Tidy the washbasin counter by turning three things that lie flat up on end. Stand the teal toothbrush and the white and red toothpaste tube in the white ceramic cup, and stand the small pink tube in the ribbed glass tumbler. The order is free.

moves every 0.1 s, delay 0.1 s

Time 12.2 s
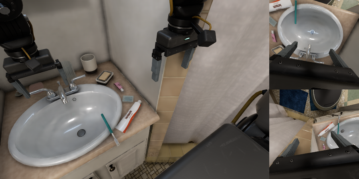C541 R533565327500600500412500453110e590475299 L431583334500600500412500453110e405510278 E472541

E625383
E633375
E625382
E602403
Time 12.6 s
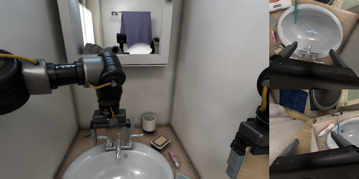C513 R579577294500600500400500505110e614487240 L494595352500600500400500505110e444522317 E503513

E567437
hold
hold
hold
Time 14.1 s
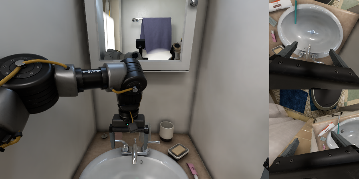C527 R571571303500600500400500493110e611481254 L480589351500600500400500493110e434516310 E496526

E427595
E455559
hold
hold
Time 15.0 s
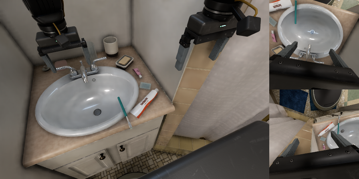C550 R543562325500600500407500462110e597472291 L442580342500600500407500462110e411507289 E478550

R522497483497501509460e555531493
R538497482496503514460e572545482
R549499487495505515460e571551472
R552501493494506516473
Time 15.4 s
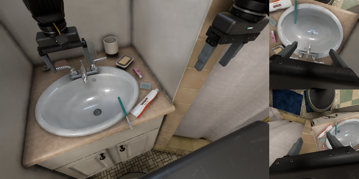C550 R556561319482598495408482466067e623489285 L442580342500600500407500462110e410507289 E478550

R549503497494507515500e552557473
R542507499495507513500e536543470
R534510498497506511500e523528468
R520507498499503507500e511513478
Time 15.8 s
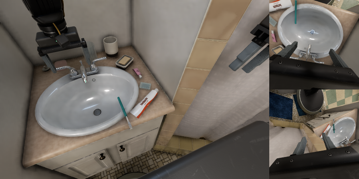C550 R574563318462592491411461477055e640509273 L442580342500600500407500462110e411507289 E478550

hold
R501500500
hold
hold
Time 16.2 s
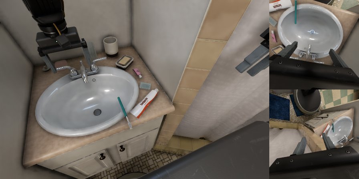C550 R576564318460591491412459477055e642510270 L442580342500600500407500462110e411507289 E478550

L500498499
L500496499
R500500500e501499502 L500495500e500495500
Re503498503 L500493500e500493500
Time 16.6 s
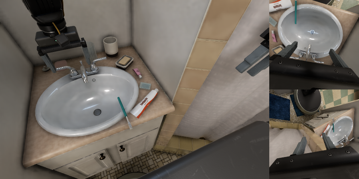C550 R576565318460591491412459477055e641510271 L442579342500600500407500462110e411507289 E478550

R500501500e503497503 L500491500e500491500
Re503497503 L500490500e500490500
Re504496504 L500487500e500487500
Re504496505 L500485500e500485500
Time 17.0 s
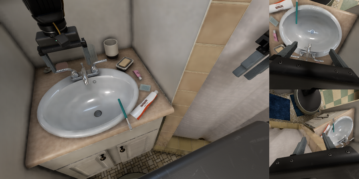C550 R576570318460591491412459477055e643513272 L442579342500600500407500462110e411507289 E478550

Re504495505 L499484500e500484500
Re504494505 L499483500e500483500
Re504492504 L500481500e500481500
Re503491504 L500480499e500480500
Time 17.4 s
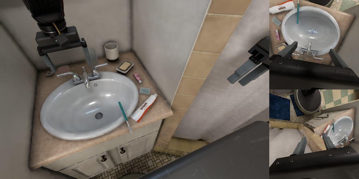C550 R576577318460591491412459477055e644518274 L442579342500600500407500462110e411507289 E478550

Re503490505 L500479499e500479500
Re503489505 L500478500e500478500
Re503487505 L500477500e500477500
Re502487504 L500477500e500477500
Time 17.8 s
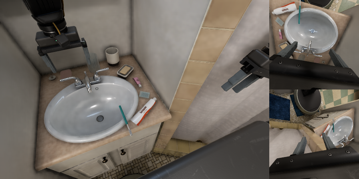C550 R576587318460591491412459477055e646524276 L442580342500600500407500462110e411508289 E478550

Re502486504 L500477500e500477500
Re501485504 L500476500e500477500
Re501484505 L500476500e500476500
Re501484505 L499477500e500477500
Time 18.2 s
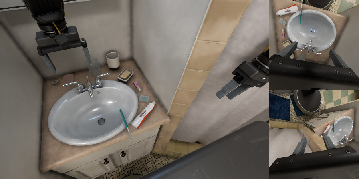C550 R576596318460591491412459477055e647527278 L442579342500600500407500462110e411507289 E478550

Re501483505 L499477500e500477500
Re500483506 L500477499e500477500
Re500484506 L500478499e500477500
Re500484507 L500479500e500478500
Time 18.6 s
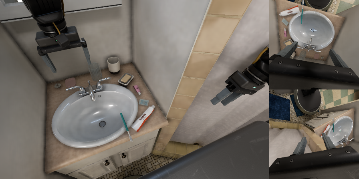C550 R576605318460591491412459477055e647529280 L442579342500600500407500462110e411507289 E478550

R500499500500501500500e500485506 L500480500e500480500
Re500487506 L500481500e500482500
Re500489506 L499483500e500484500
Re500489505 L499484500e500484500
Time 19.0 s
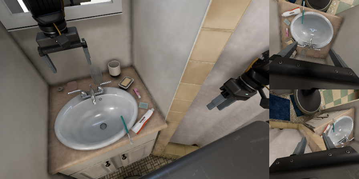C550 R576614318460591491412459478055e647532282 L442580342500600500407500462110e411507289 E478550

Re500490505 L500486499e500486500
Re500492504 L500487499e500488500
Re500493504 L500489500e500490500
L500492500e501492500
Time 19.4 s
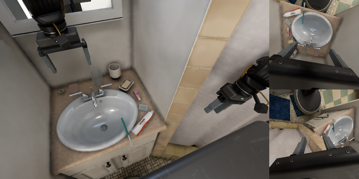C550 R576619318460591491412459478055e647534284 L442580342500600500407500462110e411507289 E478550

L500494500e501493499
L500495500e500495499
hold
hold
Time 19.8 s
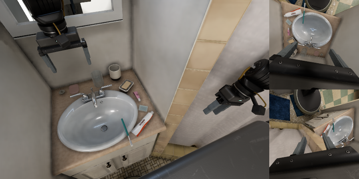C550 R576621318460591491412459478055e647535285 L442580342500600500407500462110e411507289 E478550

hold
hold
R498512499501502498500
R495527499501504497500
R490540499502506497500
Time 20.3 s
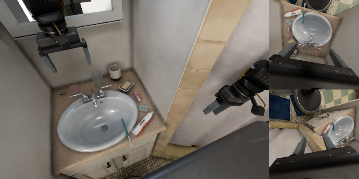C550 R576624318461592493411460479055e646537287 L442580342500600500407500462110e411507289 E478550

R486546499503507497500
R480548500504508497500
R476546501505509497500
R473541502507510498500
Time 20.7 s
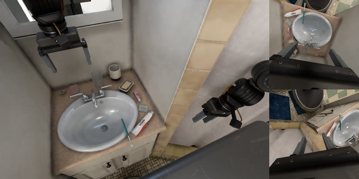C550 R569643318464593500407465487055e643551298 L442580342500600500407500462110e411507289 E478550

R470538503508511499500 L499500499
R470533505508512499500
R469530506509513499500
R468528508510514500500
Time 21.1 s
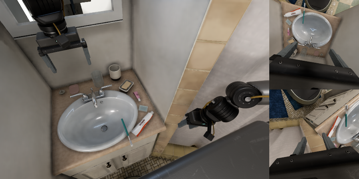C550 R557659320467593516406467499055e637571306 L442580342500600500407500462110e411507289 E478550

R468525510510515500500
R469522510510515499500
R468520510510516499500
R468517510510517497500
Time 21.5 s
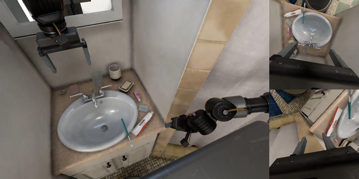C550 R544669324473590535407467514055e626593309 L442580342500600500407500462110e411507289 E478550

R467513511510517497500e461554500
R470507510508513497500e471558473
R482505505504510496500e481551460
R488502504503509496500e480535476
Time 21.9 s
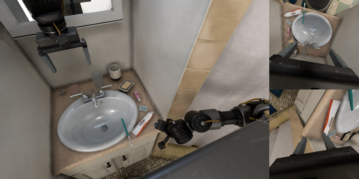C550 R532675327486586549410468530055e615615300 L442580342500600500407500462110e411507289 E478550

R487499506503509497500e475520502
R480498510503511496500e466523503
R474498511502513494500e455532495
R470496510499515493500e445536490
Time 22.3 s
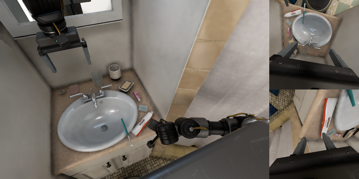C550 R525675330498585553413472542055e600626299 L442580342500600500407500462110e410507289 E478550

R471495510497515492500e442531492
R473498511495513493500
R473504513494510494500
R480505511495507496500
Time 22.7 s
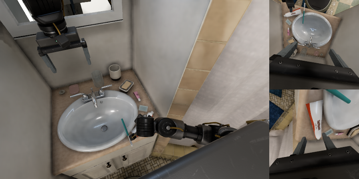C550 R514674334517587546421484559055e578637297 L442580342500600500407500462110e411507289 E478550

R490503505
hold
hold
R501499500
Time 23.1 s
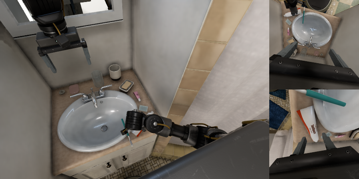C550 R510675336522588543424488563055e573638296 L442580342500600500407500462110e411507289 E478550

hold
R500503501498500499500
R500512502493500496500
R500521502489500494500
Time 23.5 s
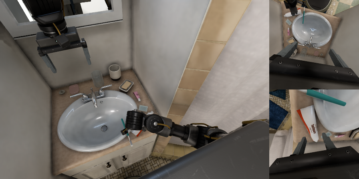C550 R510676336522588541423490563055e572638295 L442580342500600500407500462110e411507289 E478550

R500524501492500495500
R500523500
R501517500
R501512500
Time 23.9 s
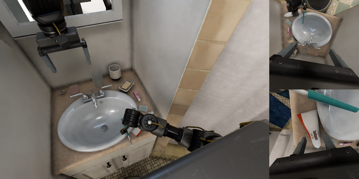C550 R510686337528590533423500564055e568640293 L442580342500600500407500462110e411507289 E478550

hold
hold
R499500500500500500493
R500500499
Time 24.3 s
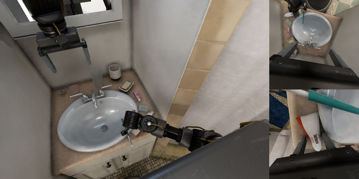C550 R510688337527590533423500564055e568640293 L442580342500600500407500462110e411507289 E478550

hold
R500500500500500500493
R500500500500500500493
hold
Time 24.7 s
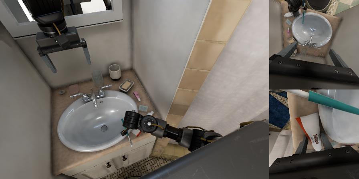C550 R510688337527590533423500564045e568640293 L442580342500600500407500462110e411507289 E478550

R500500500500500500493
hold
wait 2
R500489500
R499479501500500501500
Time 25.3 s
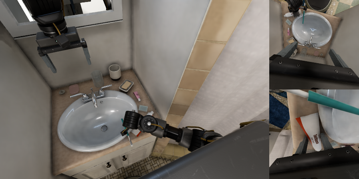C550 R510687337527590533423500564044e568640293 L442580342500600500407500462110e411507289 E478550

R493474507501503504500
R487475514502506507500
R482474520503508510500
R481475523504509511500
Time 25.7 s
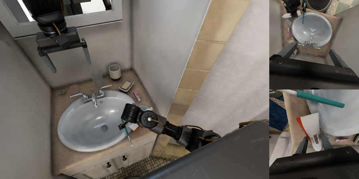C550 R505676342521592533428492569044e564640294 L442580342500600500407500462110e411507289 E478550

R481475526504511512500
R481476527504512513500
R481477530504513513500
R481478532505513513500
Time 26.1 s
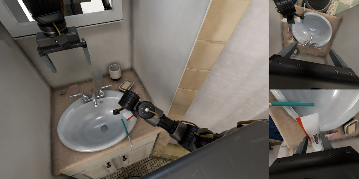C550 R496665355509593536446474580044e557638298 L442580342500600500407500462110e411507289 E478550

R482479534504514514500
R482479535504514514500
R482480537504514514500
R482480538504514514500
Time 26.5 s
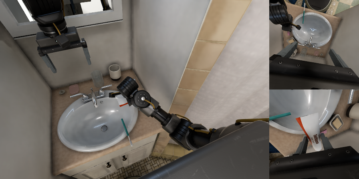C550 R490658368499592539467463587044e549635304 L442580342500600500407500462110e411507289 E478550

R482481539504513514500
R482482540503513514500
R483482541503513514500
R483482542503514514500
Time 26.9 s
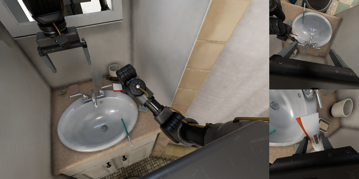C550 R482650384489589543492456589044e539630309 L442580342500600500407500462110e411507289 E478550

R484483542503514515500
R484483542502513515500
R485484541502513514500
R485483542502513514500e476478516
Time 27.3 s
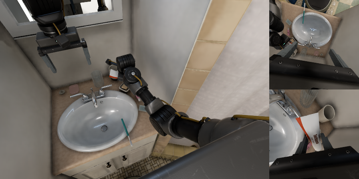C550 R476644402479585549519455587044e527623314 L442580342500600500407500462110e411507289 E478550

R486484541502513515500e479477515
R487484540502513515500
R487484538502513515500
R488485536502513515500
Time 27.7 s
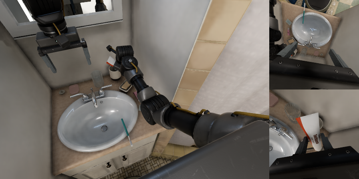C550 R470638419472579555544460580044e518612320 L442580342500600500407500462110e411507289 E478550

R489485534502513515500
R490486531501513515500
R490487528501513516500
R490489526502512516500
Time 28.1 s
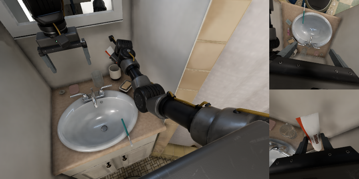C550 R465632432466571561566472570044e512601326 L442580342500600500407500462110e411507289 E478550

R489491522502512516500
R489492519502512516500
R489492516501512516500
R489490515501511515500
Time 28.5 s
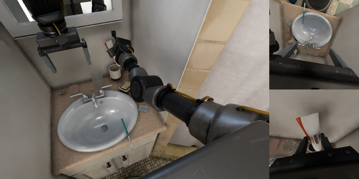C550 R461629440461562569581488557044e509592330 L442580342500600500407500462110e411507289 E478550

R489487512501509513500
R490486510501507511500
R494490505501504506500
hold
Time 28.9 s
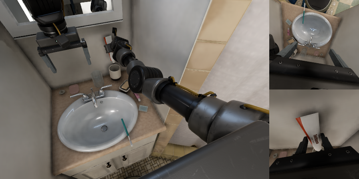C550 R457624444460555573588500548044e508586333 L442580342500600500407500462110e411507289 E478550

R500499500
hold
hold
R500501499
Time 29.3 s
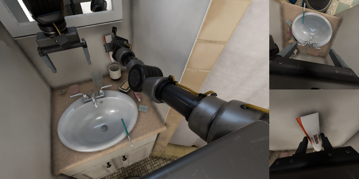C550 R457624444460555574588500548044e508585333 L442580342500600500407500462110e411507289 E478550

R500504499e501507499 L500503500e500504500
R500509499e501513500 L500509499e500510500
R500516500e501519500 L500517499e500517500
R500522501e501521500 L500523500e500522500
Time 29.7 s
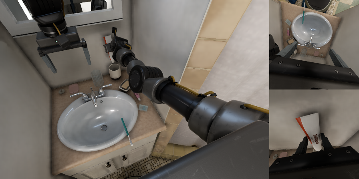C550 R457624444460555573588500548044e508586333 L442580342500600500407500462110e411507289 E478550

R500528501e501523501 L500528501e499526501
R500528501e501523501 L500528500e498526501
R500526500e501524500 L500526499e499526501
R501522500e500524499 L500523499e500523500
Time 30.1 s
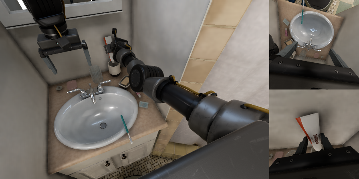C550 R457626444460555574588500548044e509586333 L442581342500600500407500462110e410508289 E478550

R501522499e500524499 L500522500e500523500
R500522499e500523499 L500521500e500522500
R500522500e500522500 L500523500e500523500
R500521500e500523500 L500522500e500522500
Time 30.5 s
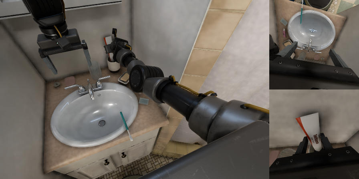C550 R457626444460555574588500548044e509586333 L442581342500600500407500462110e410508289 E478550

R500521500e500522500 L500522499e500522500
R500521500e500522500 L500521499e500522500
R500519500e499524499 L500519499e501521499
R500514500e498523498 L500514500e502517499
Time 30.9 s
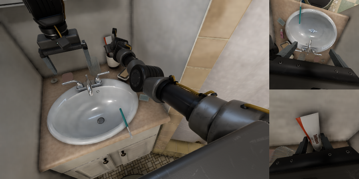C550 R457625444460555574588500548044e509586333 L442581342500600500407500462110e410508289 E478550

R500507499 L500507500
hold
hold
hold
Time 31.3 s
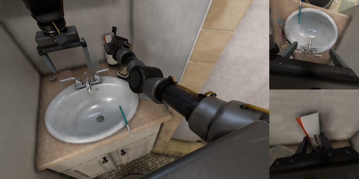C550 R457624444460555574588500548044e508586333 L442579342500600500407500462110e411507289 E478550

hold
R500501501500500500516
R500500500
hold
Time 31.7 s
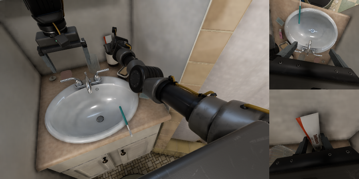C550 R457624444460555573588500548045e509586333 L442579342500600500407500462110e411507289 E478550

hold
hold
R504494493
R509485485
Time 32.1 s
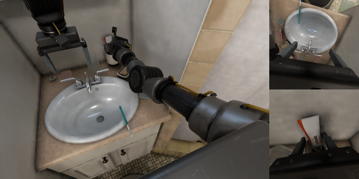C550 R457623444460555574588500548060e508588331 L442580342500600500407500462110e411507289 E478550

R517478478
R524473478
R519481484
R508492494 L501500500
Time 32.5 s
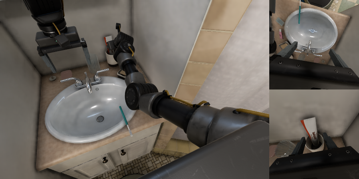C550 R465614436460554574588500548060e505600322 L442579342500600500407500462110e411507289 E478550

R501500500
hold
R501500499500500500493
R512500496498501497500
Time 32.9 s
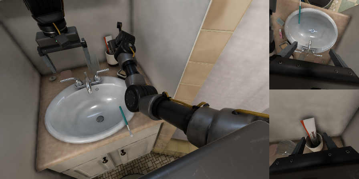C550 R466614435460555574588500548060e505600321 L442580342500600500407500462110e411507289 E478550

R525503491494501494500
R535508480491501491493
R539514467489501490500e525526497
R534519457489502491494e530534491
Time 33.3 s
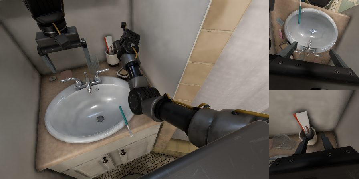C550 R478616428468566568588495547046e511607321 L442580342500600500407500462110e411507289 E478550

R527522452491502494500e533536487
R521524450493502498500e533537482
R521525451495503500500
R523526452496503501500
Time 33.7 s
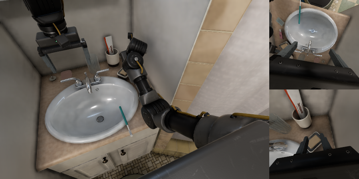C550 R488626408474574562590495544040e525622314 L442580342500600500407500462110e411507289 E478550

R526525454497504502500
R529524456498505503500
R531524458499505503500
R529521464500505502500
